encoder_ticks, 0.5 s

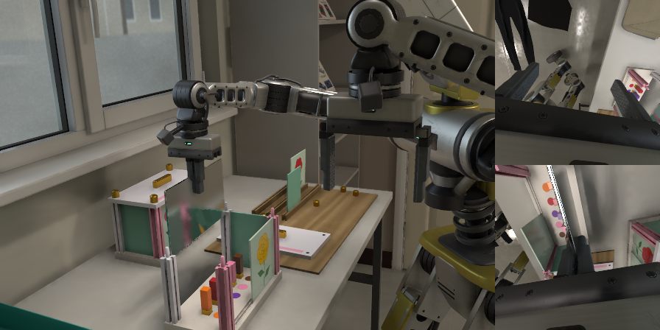R joints 102 29 -92 68 -82 97 -13, 550 -184 279, 1 1 -100, 79 -62 0, 4. L joints 134 59 -101 99 -63 112 -92, 380 301 413, 0 0 -100, 71 -71 0, 110. Torso joints 398. Base. Camera 686 859 626, -23 -93 -28, -97 25 -4
3205,2380,1007,2819,1117,3151,1903,4,3568,2721,894,3177,1331,3324,1005,110,398,0,0,2048

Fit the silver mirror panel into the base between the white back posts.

3171,2390,997,2840,1099,3115,1911,0,3568,2721,894,3177,1331,3324,1005,110,398,0,0,2048
